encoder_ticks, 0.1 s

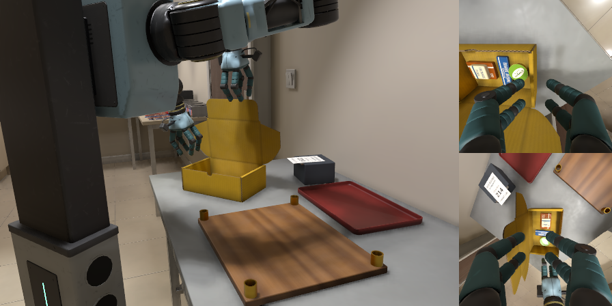R joints 104 35 -93 111 91 -88 -103, 455 -81 322, 21 -1 -98, -98 2 -21, 31, tips 18 -24 131, 19 24 131, -19 24 131, -19 -25 132. L joints 91 44 -114 115 69 -59 -14, 446 127 132, 21 -10 -97, 3 99 -10, 32, tips 19 24 131, 19 -24 131, -19 -24 131, -19 24 131. Torso joints 782. Base. Camera -457 -640 401, 81 54 -24, 54 -84 -4
3235,2441,990,3309,3080,1045,878,31,18,-24,131,19,24,131,-19,24,131,-19,-25,132,3084,2552,749,3354,2837,1371,1885,32,19,24,131,19,-24,131,-19,-24,131,-19,24,131,782,0,0,2048

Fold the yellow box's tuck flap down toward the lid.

3228,2285,1002,3102,3079,1043,827,31,19,-23,131,19,24,131,-19,24,131,-19,-24,132,3060,2523,745,3334,2812,1384,1907,32,19,24,131,19,-24,131,-19,-24,131,-19,24,131,782,0,0,2048
